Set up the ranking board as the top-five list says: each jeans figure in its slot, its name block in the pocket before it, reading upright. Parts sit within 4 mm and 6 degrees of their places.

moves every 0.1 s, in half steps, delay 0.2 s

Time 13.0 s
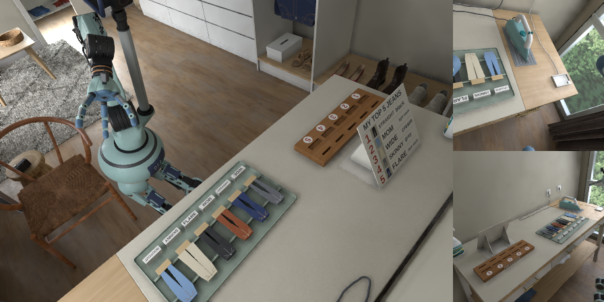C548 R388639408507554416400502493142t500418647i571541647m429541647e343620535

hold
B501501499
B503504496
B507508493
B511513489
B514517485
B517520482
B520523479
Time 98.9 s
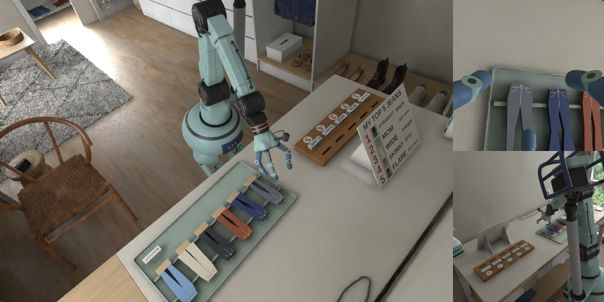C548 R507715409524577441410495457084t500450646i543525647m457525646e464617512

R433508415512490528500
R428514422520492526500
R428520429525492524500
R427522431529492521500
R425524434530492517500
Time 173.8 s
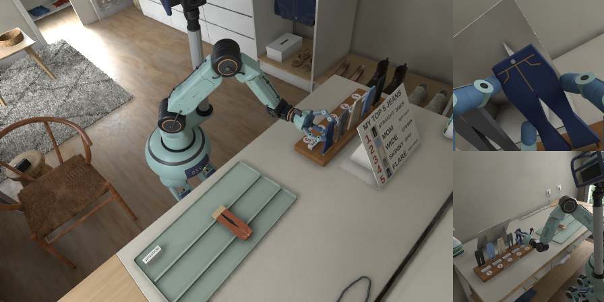C548 R565719457573501432467588465063t500462647i538521646m468519646e476645488

Rt500498500i502502500m498501500
Rt500495500i504503500m496503500
Rt500489500i507505500m491505500
Rt500492500i505503500
Ri501500500m494503500
R499500502i497498500
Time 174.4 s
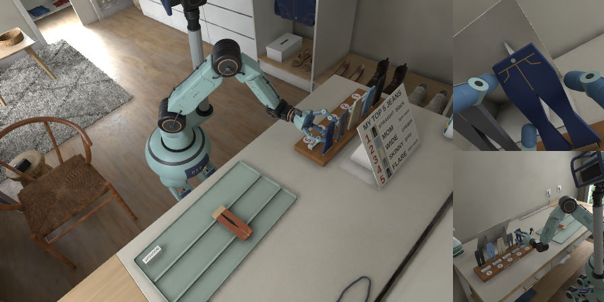C548 R565720457574501432467588465077t500454647i543525647m463522646e476645488

R494498508i497498500
R489496511m499500500
R485490519500508500500
R484482523500514500500
R487474520500512500500
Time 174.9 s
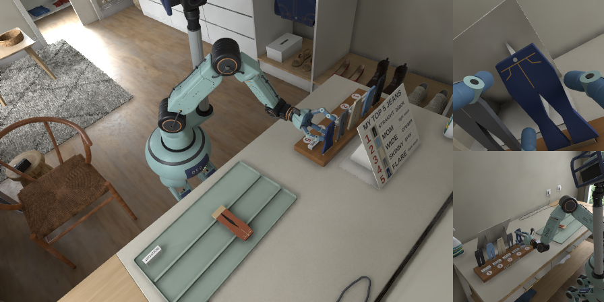C548 R563719459573501432467588465080t500452647i542524647m459524646e475645488

R489470513500508500500
R493480506
hold
hold
hold
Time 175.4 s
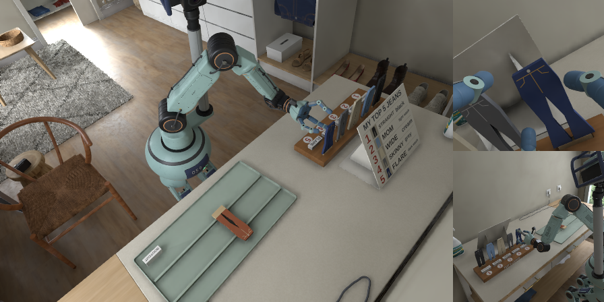C548 R560713463568501426464588468080t500452647i542524647m459524646e472641492

hold
R497490503t500494500i505503500m494503500
R494476508t500486500i512507500m488507500
R487456514
R482438517
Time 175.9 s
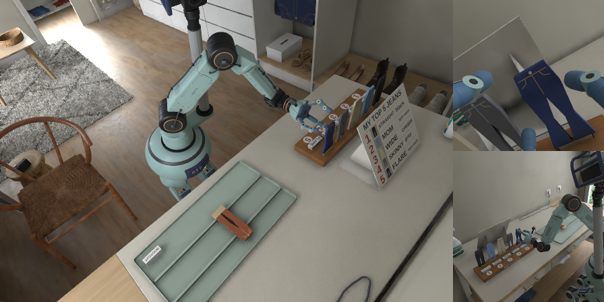C548 R560712463568500426464588468085t500449647i544525647m456525647e471641492

R479426522
R479422522
R481428522
R486442516
R491462511
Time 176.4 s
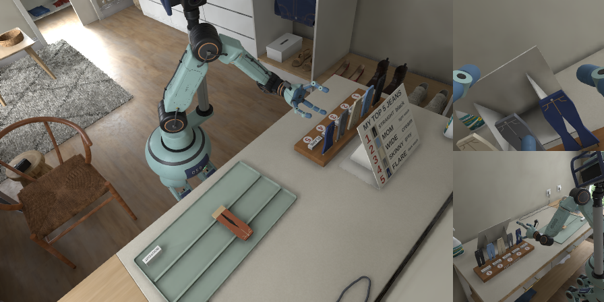C548 R554693468568501426464588468108t500438647i554531647m447531646e459631493

R495476505
R497488503
hold
hold
hold
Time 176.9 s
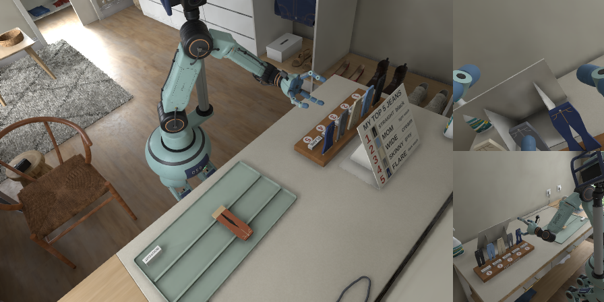C548 R552685471568500426464588468108t500438647i554531647m447531646e452626492

hold
hold
hold
hold
hold
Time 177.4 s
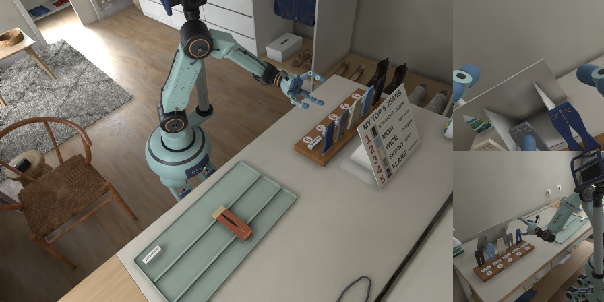C548 R552686471568500426465588468108t500438647i554531647m447531646e452626492

hold
hold
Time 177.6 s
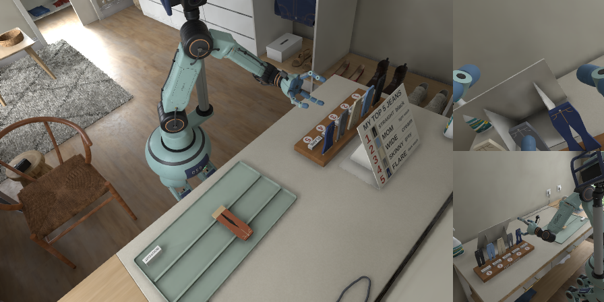C548 R552686471568500426465588468108t500438647i554531647m447531646e452626492

hold
hold
hold
hold
hold
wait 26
done
